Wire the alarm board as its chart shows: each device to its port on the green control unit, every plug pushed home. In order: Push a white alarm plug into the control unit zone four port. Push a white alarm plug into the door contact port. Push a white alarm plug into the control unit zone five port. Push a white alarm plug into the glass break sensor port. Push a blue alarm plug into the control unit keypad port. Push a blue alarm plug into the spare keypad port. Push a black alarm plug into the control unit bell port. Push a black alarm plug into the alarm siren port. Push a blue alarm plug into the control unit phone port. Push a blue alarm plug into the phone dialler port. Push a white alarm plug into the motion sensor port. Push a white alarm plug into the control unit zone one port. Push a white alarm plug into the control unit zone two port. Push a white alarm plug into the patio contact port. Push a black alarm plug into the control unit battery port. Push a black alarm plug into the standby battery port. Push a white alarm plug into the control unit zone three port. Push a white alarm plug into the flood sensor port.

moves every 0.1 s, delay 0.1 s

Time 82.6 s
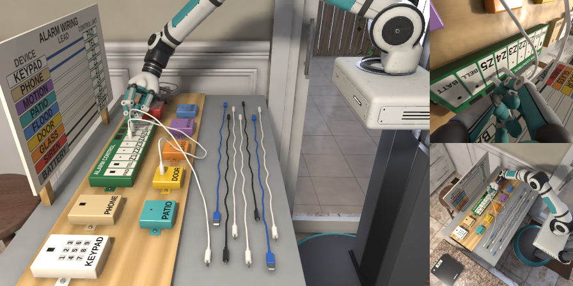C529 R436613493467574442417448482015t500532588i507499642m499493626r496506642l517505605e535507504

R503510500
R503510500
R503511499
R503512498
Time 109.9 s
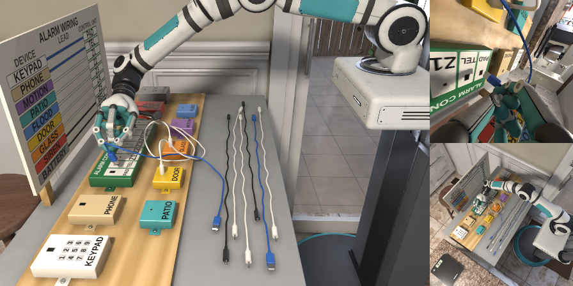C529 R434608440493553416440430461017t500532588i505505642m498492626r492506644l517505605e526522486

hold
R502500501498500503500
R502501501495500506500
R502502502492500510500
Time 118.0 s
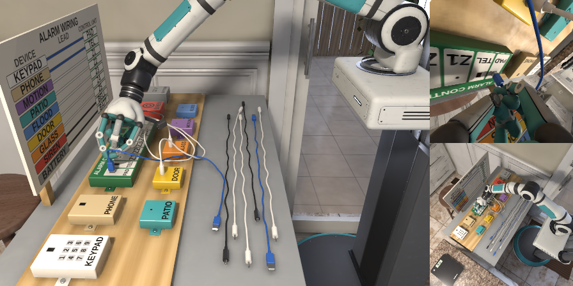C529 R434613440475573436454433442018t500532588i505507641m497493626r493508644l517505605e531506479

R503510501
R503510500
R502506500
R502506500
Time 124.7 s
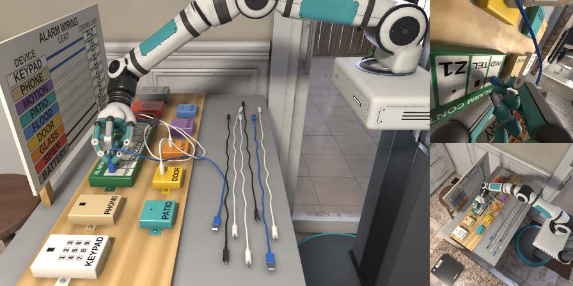C529 R433615439495564423438438452017t500532588i509496644m497492626r494506644l517505604e525525483

Ri508497500
R501498501i508497501r495507501
Ri501500502r499502502
Ri497502502r502499502
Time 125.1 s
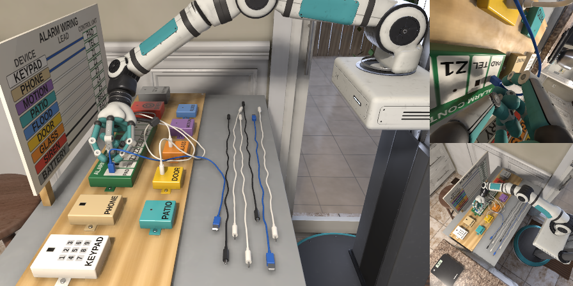C529 R433615439495564423438438452023t500532588i517493644m497492626r489514644l517505605e525525483

Ri495503501r503497501
Ri497502502r502498502
Rr501499501
Ri500500501
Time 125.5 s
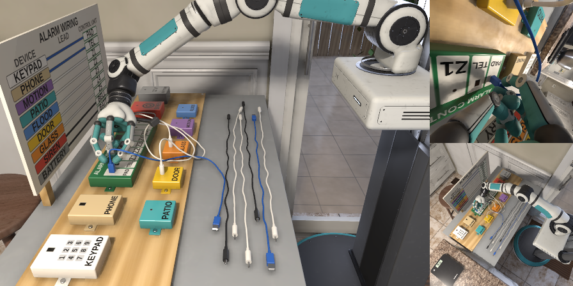C529 R433615439495564423438438452021t500532589i514496646m497492626r491512646l517505604e525525483

hold
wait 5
R502489510500501500500
R503477518500502500500
R503457516500502502500
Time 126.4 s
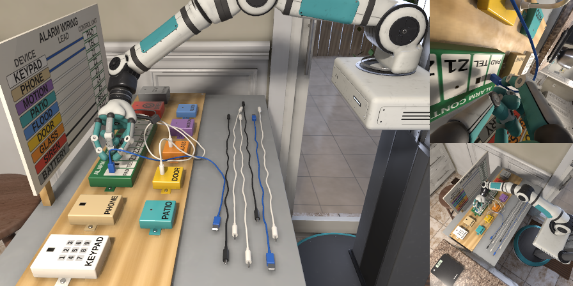C529 R433612442494564424438438452021t500532589i513496647m497492626r491512646l517505604e526523483

R502444507500501504500
R502446502501500505500
R502460501501500504500
R501476501500500502500
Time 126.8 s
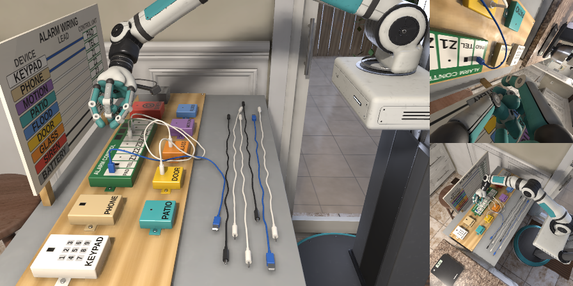C529 R434591445489564424441435453021t500532588i513496647m497492626r491512646l517505605e531507485

R500489501
hold
R501499501500500501500
R502499501
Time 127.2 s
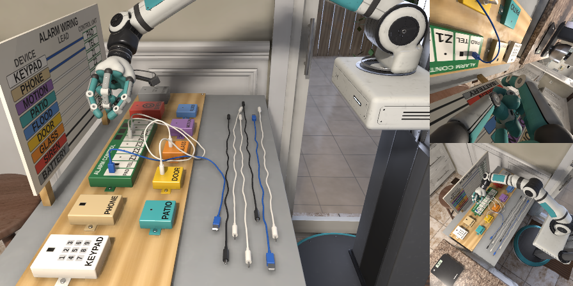C529 R433587445489564424441434453021t500532589i513496647m497492626r491512646l517505604e533504485

hold
B500501500
B500508500
R501499500 B501521500
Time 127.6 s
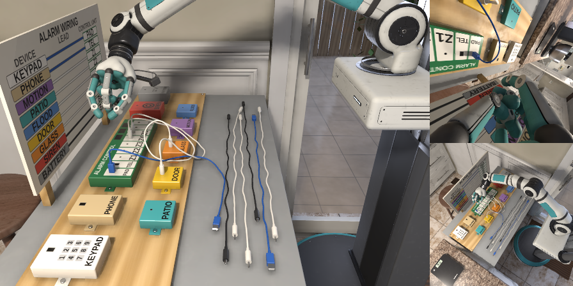C529 R433587445488564424442434453020t500532588i513496647m497492626r491512646l517505605e533503485

B502536500
B503547500
B503554500
B503557500
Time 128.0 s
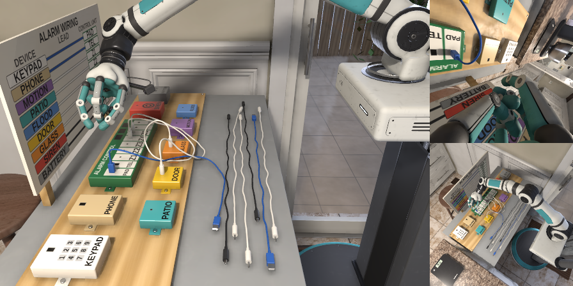C529 R432587427488564424442434453021t500532589i513496647m497492626r491512646l517505604e532503470

B503555500
B503548500
B502537500
B501524500
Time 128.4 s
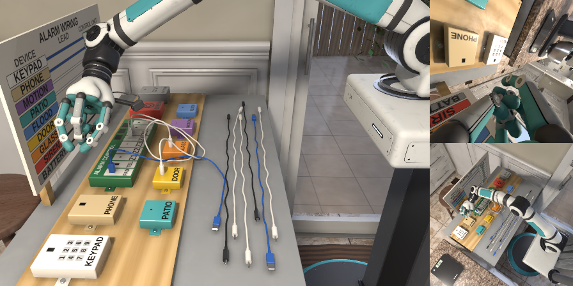C529 R430587404488564424442434453020t500532588i513496647m497492626r491512646l517505605e530503447

B500510500
hold
hold
hold
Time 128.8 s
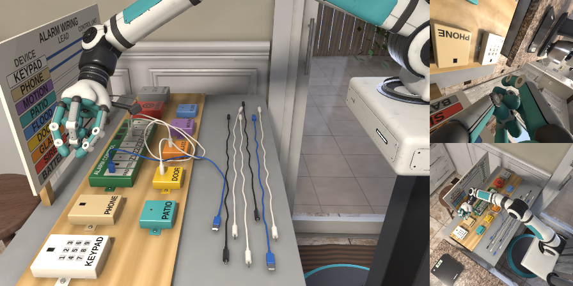C529 R429587401488564424442434453021t500532589i513496647m497492626r491512646l517505604e529503441

hold
hold
hold
hold
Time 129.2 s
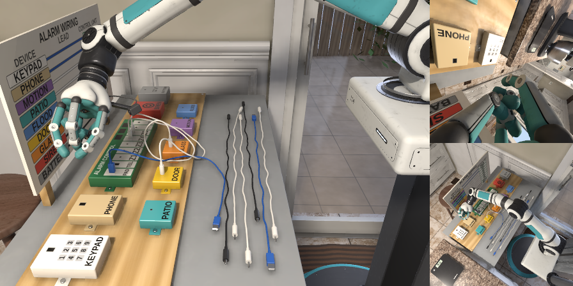C529 R429587400488564424442434453020t500532588i513496647m497492626r491512646l517505605e529503441

hold
R514500503500501496500
R528502505499504491500
R535502506498512484500
R536503507497520476500
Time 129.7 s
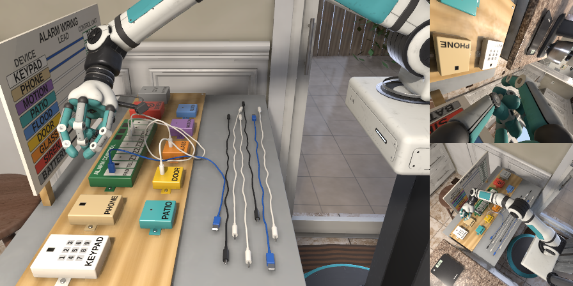C529 R437588402490565424433439457021t500532589i513496647m497492626r491512646l517505604e533496441

R534503507497523473500
R532503506497524473500
R530502505497524473500
R529502505497525474500
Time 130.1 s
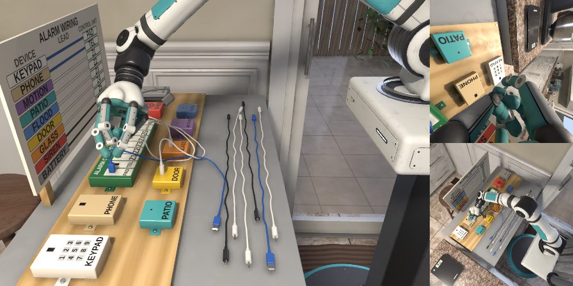C529 R451589404489565425405471489021t500532588i513496647m497492626r491512646l517505604e541487442

R528503505498525474500
R528502505497525474500
R527502505497526474500
R526502505497526475500
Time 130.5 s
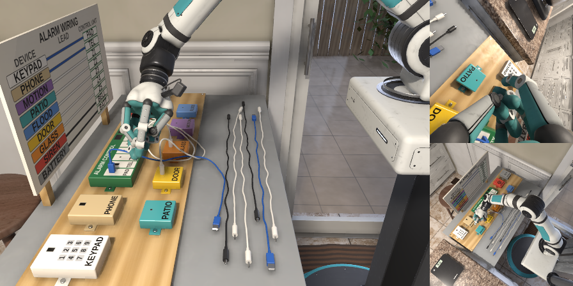C529 R462591406486567427403506523021t500532588i513496647m497492626r491512646l517505604e546481442

R526503504497526475500
R526505504497526475500
R525507504497526475500
R524508504497526476500
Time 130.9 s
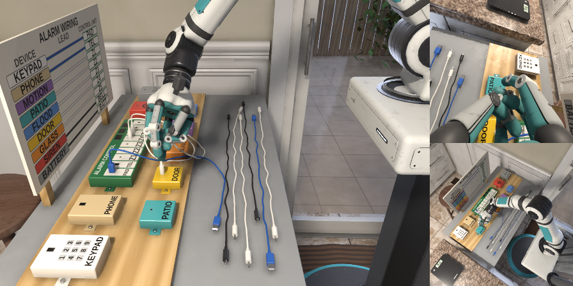C529 R473593408483569430429541557021t500532589i513496647m497492626r491512646l517505604e553475442

R523510504496527476500
R523513504496527476500
R522516504497526475500
R521518504497526475500
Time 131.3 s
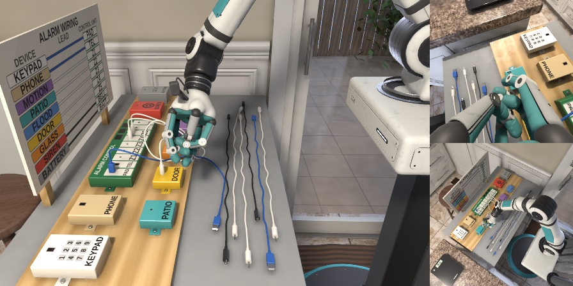C529 R483598410482572433477563574021t500532588i513496647m497492626r491512646l517505604e557472442

R520521503497527476500
R519524503497527476500
R520526504497526475500
R521528504498525476500
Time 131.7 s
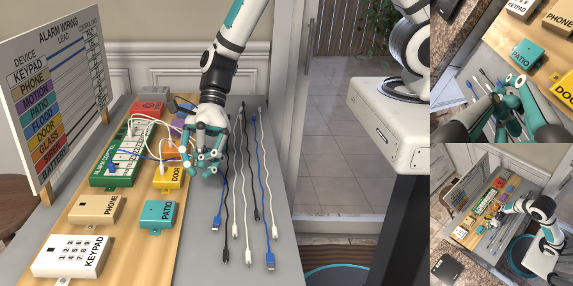C529 R493609411484576437539563567021t500532589i513496647m497492626r491512646l517505604e554474443

R520528504499518481500
R519524503499510487500
R512515503500504493500
R506507501500501498500
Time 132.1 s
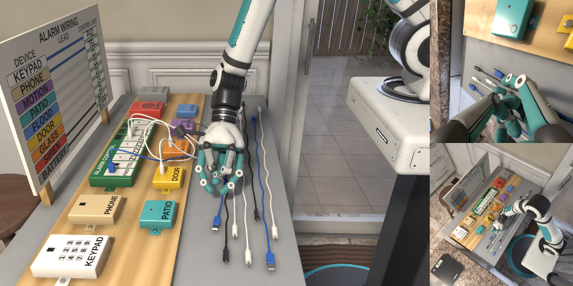C529 R501621413489579439568550553021t500532588i513496647m497492626r491512646l517505604e549479444

hold
R502500501
R501499501
hold
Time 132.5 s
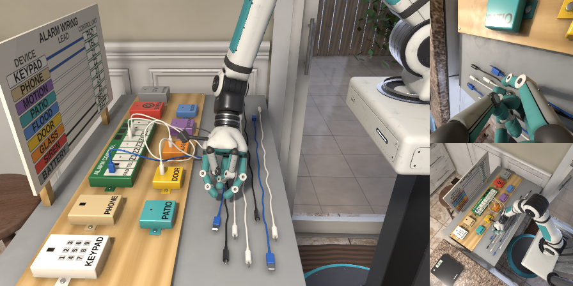C529 R502622413489579439569550553021t500532589i513496647m497492626r491512646l517505604e548479444

hold
hold
R500502497
R499505494
R497509491500499500500
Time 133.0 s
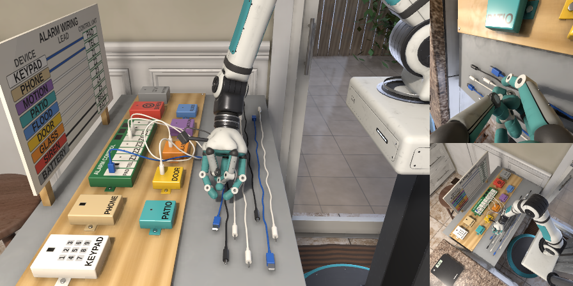C529 R501623412490579439568550553021t500532588i513496647m497492626r491512646l517505604e548479444

R496511489
R497509489
R498506492500500500500
R499506496
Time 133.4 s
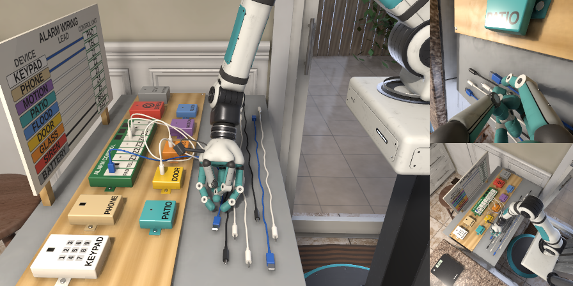C529 R499627407490579439568550554021t500532589i513496647m497492626r491512646l517505604e543483441

R501507497
R503506498
R503504500
R503502501
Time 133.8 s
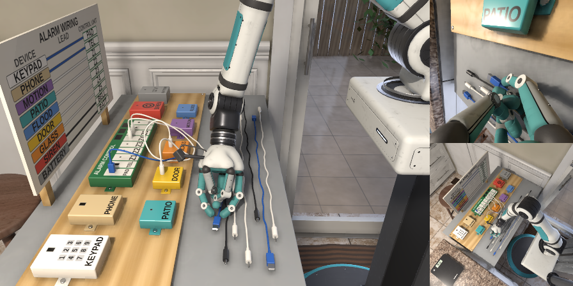C529 R500630406490579439568550554020t500532588i513495646m497492626r491511646l517505604e542485440

hold
Ri501502501r501501501
Ri502503501r501502502
Ri491506497r507493498
Ri484507490r511487490
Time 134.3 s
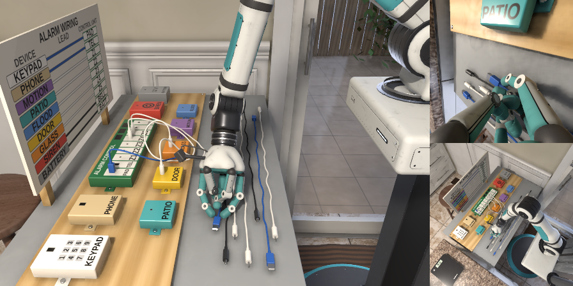C529 R500630406490579439568550554020t500532589i513495647m497492626r492510647l517505604e541485441

Ri487504491r509489490
Ri489504492r508491491
Ri492506493r508494493
Ri493506494
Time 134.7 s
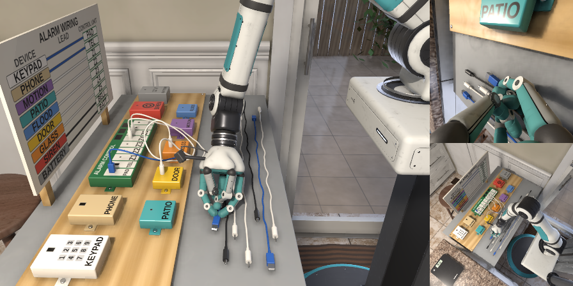C529 R500631406490579439568550554016t500532588i506496644m497492626r494505644l517505604e541486440

hold
Rr508494494
hold
hold
Ri485506489r511488489
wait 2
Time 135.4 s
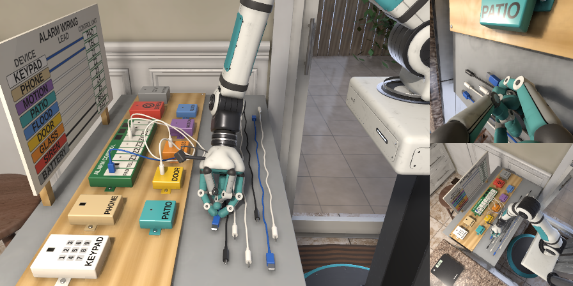C529 R500631406490579439568550554016t500532589i507497643m497492626r494505644l517505604e541486440

hold
Ri487507490r512490490
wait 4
R501487505500501502500
R501473508500500505500
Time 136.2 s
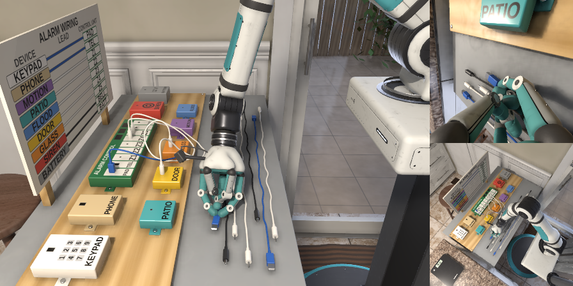C529 R500631406490579439568550554016t500532589i506496643m497492626r494504643l517505604e541486440

R494461505500491513500
R486456500501482521500
R482458496501477525500
R480463493501476525500
